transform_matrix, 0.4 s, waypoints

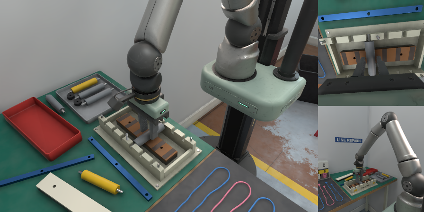R 490 24 56, 0 0 -100, 2 -100 0, 30. Base. Camera 786 392 539, -52 -57 -64, -73 68 -1
matrix: 1.000 0.015 -0.004 0.490 0.015 -1.000 -0.001 0.024 -0.004 0.001 -1.000 0.056; gripper: 0.030
base: 0.000 0.000 0.000

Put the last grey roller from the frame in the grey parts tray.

matrix: 1.000 0.017 0.002 0.490 0.017 -1.000 0.005 0.024 0.002 -0.005 -1.000 0.044; gripper: 0.000
